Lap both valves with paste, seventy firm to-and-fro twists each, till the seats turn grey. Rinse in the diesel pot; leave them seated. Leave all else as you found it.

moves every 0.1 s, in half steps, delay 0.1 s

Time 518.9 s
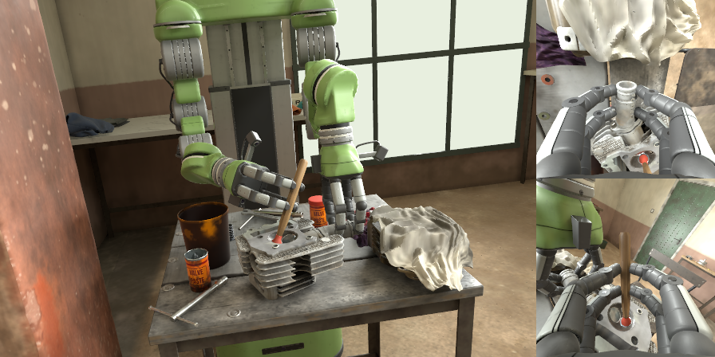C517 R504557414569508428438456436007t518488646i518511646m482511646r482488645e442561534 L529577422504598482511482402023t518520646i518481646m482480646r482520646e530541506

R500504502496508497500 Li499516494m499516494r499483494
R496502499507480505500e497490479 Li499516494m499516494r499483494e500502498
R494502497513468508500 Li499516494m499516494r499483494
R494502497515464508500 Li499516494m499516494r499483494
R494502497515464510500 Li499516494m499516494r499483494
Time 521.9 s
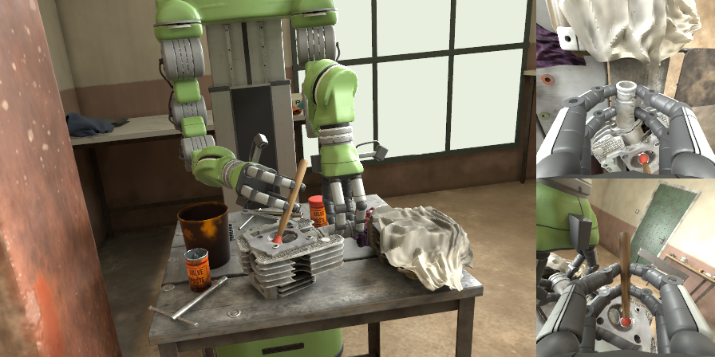C517 R504557414559502419429455447007t518488646i518511646m482511646r482488645e443563537 L529577422504598482511482402023t518520646i518482646m482480646r482520646e530540506

Li498516494m498515494r498484494
Li498515494m498515494r498484494
R498504502500498500500 Li498515494m498515494r498484494
R498504500506486503500 Li498515494m498515494r498484494
R496502497511472508500 Li498516494m498516494r498483494
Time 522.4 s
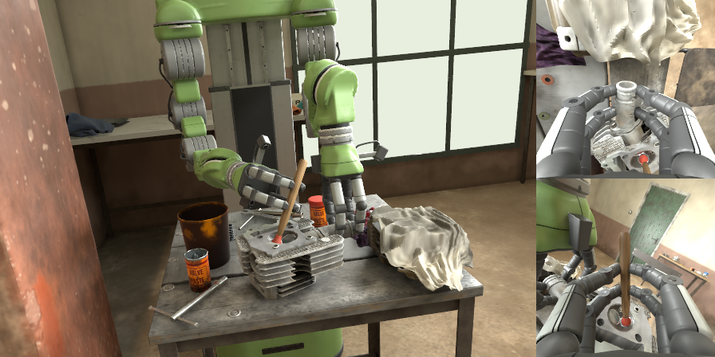C517 R504557414556500417427455450007t518488646i518511646m482511646r482488645e443564538 L529577422504598482511482402023t518520646i518482646m482480646r482520646e530540506

R494502497515466508500 Li498516494m498516494r498483494
R494502497515464508500 Lt501488496i498516494m498516494r498483494
R494502497515464510500 Li498516494m498516494r498483494
R494502497515464510500 Li498516494m498516494r498483494
R496502497517464510500 Li498516494m498516494r498483494
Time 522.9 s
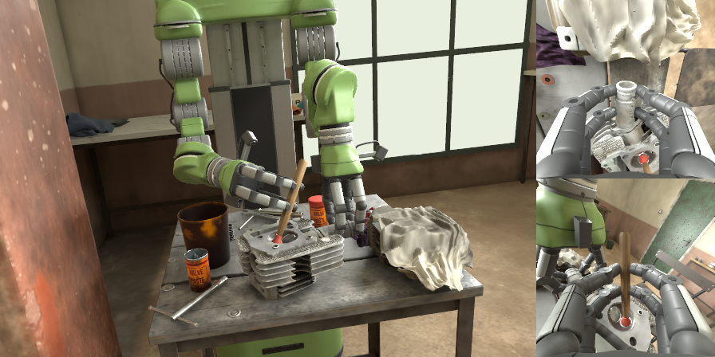C517 R504557414576512436446457428007t518488646i518511646m482511645r482488645e442560527 L529577422504598482511482402023t519520646i518482646m482480646r482520646e530541506

R496502497517462510500 Lt500489496i498516494m498515494r498483494
R496502497515462510500 Li498516494m498515495r498483494
R497502495515464508500 Li498516494m499515495r499484494
R497502495515464510500 Li499516494m499516494r499483494
R497502495515462510500 Li499516494m499516494r499483494
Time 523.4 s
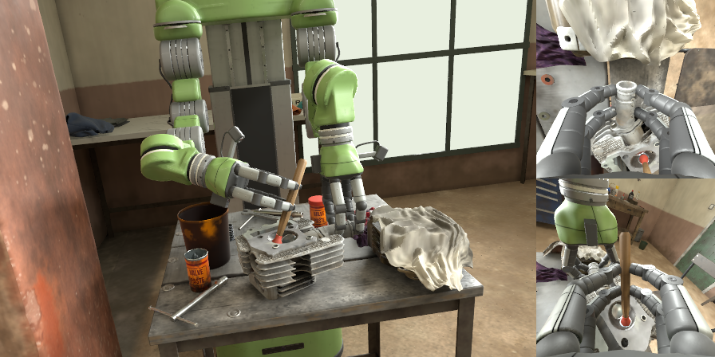C517 R504557414592527470480466408007t518488646i518511646m482511645r482488645e440550509 L529577422504598482511482402023t519520646i518482646m482480646r482520646e530541506

R497502495515464510500 Li499516494m499516494r499483494
R498502498513470510500 Li499516494m499515494r499483494
R498504502503494505500 Li499516494m499515494r499483494
R499506506492520497500 Li499516494m499515494r499483494
R499506510487532494500 Li499516494m499516495r499483494
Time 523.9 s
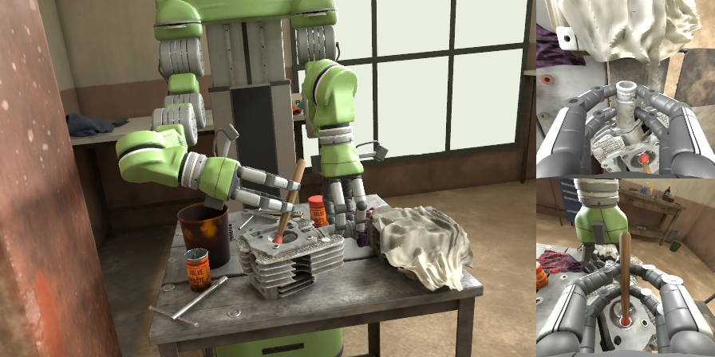C517 R504557413594534496505476403007t518488646i518511646m482511646r482488645e440537493 L529577422504598482511482402023t519520646i518482646m482480646r482520646e530541506

R499506508485536492500 Lt500488496i499516494m499516495r499483494
R501506506485536492500 Li499516494m499516495r499483494
R501506506485536492500 Li499516494m499516494r499483494
R501506506485536492500 Li499516494m499516494r499483494
R501506506485538492500 Lt500489496i499515494m499515494r499484494
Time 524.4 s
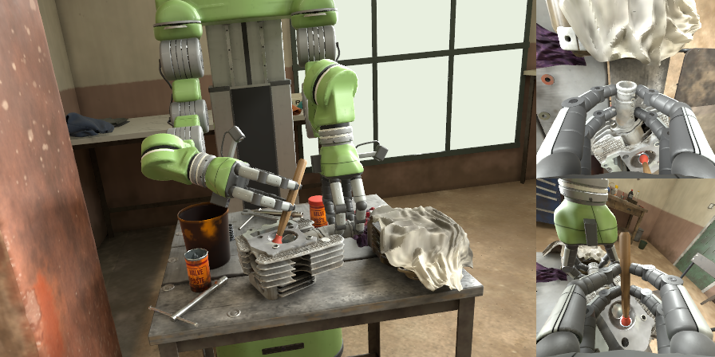C517 R504557414590525463473464411007t518488646i518511646m482511646r482488645e441552513 L529577422504598482511482402023t519520646i518482646m482480646r482520646e530541506

R501506506485538492500 Li499515494m499515494r499484494
R501506506485536492500 Li499515495m499515495r499484494
R501506504485538492500 Li499515495m499515495r499484494
R503506505485538492500 Li499516494m499515494r499483494
R501506504485538492500 Li499516494m499516494r499483494
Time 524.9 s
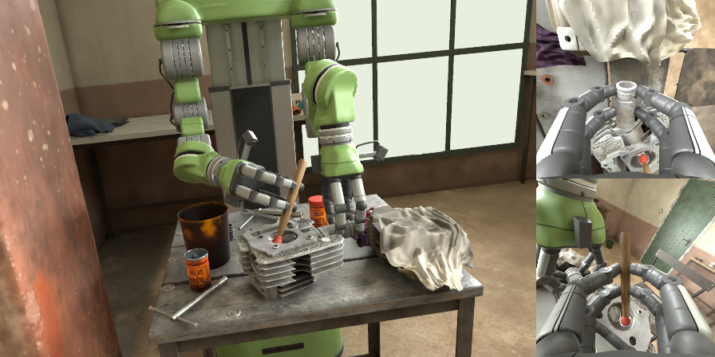C517 R504557414573511433443457430007t518488646i518511646m482511646r482488645e442561531 L529577422504598482511482402023t519520646i518481646m482480646r482520646e530540506

R501506504487532492500 Li499516494m499515494r499484494
R499506504496508497500
R496504499507480505500
R494502497513468508500
R494502497515464508500 Li499516494m499515495r499483494
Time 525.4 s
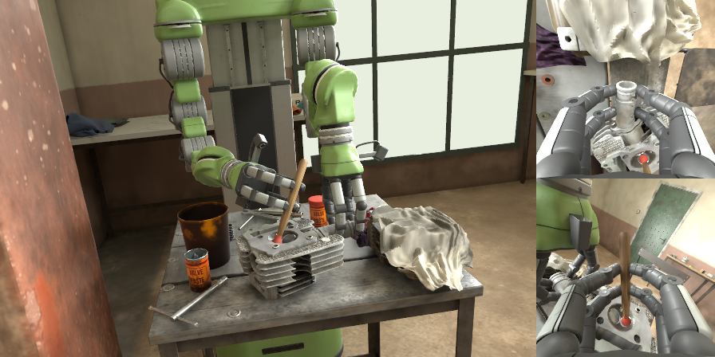C517 R504557414565505424433455441007t518488646i518511646m482511646r482488645e443563535 L529577422504598482511482402023t519520646i518481646m482480646r482520646e530540506

R494502497515464508500 Li499516494m499516495r499483494
R494502497515464510500 Li499516494m499516495r499483494
R494502497515462510500 Li499516494m499516494r499483494
R496502497515462510500i501464477m501465477r501536477
R496502497517464510500 Li499516494m499515494r499484494
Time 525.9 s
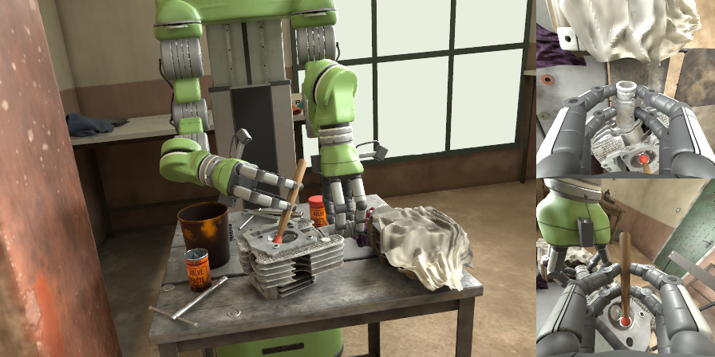C517 R504557414585519451461460417007t518488646i518512646m482511646r482488645e441557520 L529577422504598482511482402023t519520646i518481646m482480646r482520646e530541506

R497502495517464510500
R497502495515462510500 Li499515494m499515494r499484494
R497502495515464510500
R497502495515464510500
R498502498513468508500 Li499516494m499516494r499483493
